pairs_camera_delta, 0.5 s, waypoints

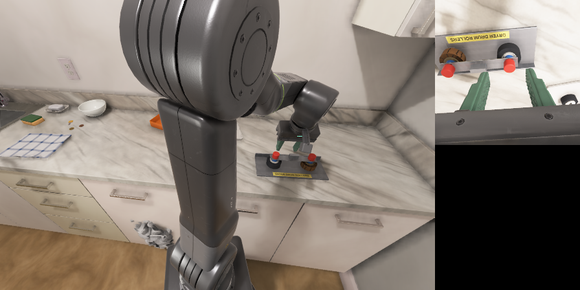R 243 7 619, 3 51 86, -100 -5 6, 48. Base. Camera 600, 0 -75 -66

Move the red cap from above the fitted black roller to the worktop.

position x=+5 y=+9 z=+106 rotation rx=-1.4 ry=-0.2 rz=+0.1 | base forward=+0 left=+0 turn_left=+0.0
